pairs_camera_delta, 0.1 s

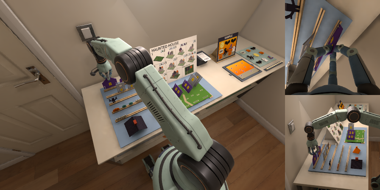R -247 -121 789, 0 57 82, -44 -73 51, 0, tips 0 -8 146, 5 5 144, -5 5 144. Base. Camera 709, 0 -57 -82

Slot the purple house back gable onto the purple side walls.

position x=+12 y=-25 z=-37 grip=+33 thumb thumb_x=+0 thumb_y=+28 thumb_z=-20 index index_x=-28 index_y=-18 index_z=-27 middle middle_x=+28 middle_y=-18 middle_z=-27
